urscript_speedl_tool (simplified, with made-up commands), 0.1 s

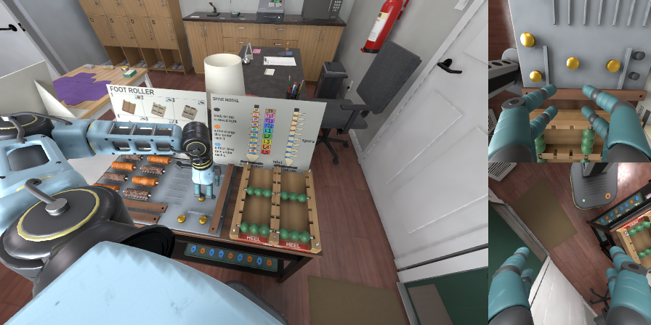R 397 289 -22, 0 100 0, -74 0 67, 112, tips 19 -66 131, 19 66 131, -19 66 131, -19 -66 131. L -117 502 319, 0 100 -1, 15 0 99, 36, tips 18 26 131, 19 -26 131, -19 -26 131, -19 26 131. Base. Head 33 49. Camera 603, 0 75 66, 100 0 0

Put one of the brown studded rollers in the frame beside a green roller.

right: speedl(in_tool([0.002, 0.003, -0.001, 0.00, 0.00, 0.00]), a=5)
right: rq_move(0)
right: set_thumb([0.000, 0.000, 0.000])
right: set_index([0.000, 0.000, 0.000])
right: set_middle([0.000, 0.000, 0.000])
right: set_ring([0.000, 0.000, 0.000])
left: speedl(in_tool([0.228, -0.008, 0.002, 0.00, 0.00, 0.00]), a=5)
left: rq_move(173)
left: set_thumb([0.000, 0.000, 0.000])
left: set_index([0.000, 0.000, 0.000])
left: set_middle([0.000, 0.000, 0.000])
left: set_ring([0.000, 0.000, 0.000])
set_base([0.000, 0.000, 0.00])
set_head([0.00, 0.00])
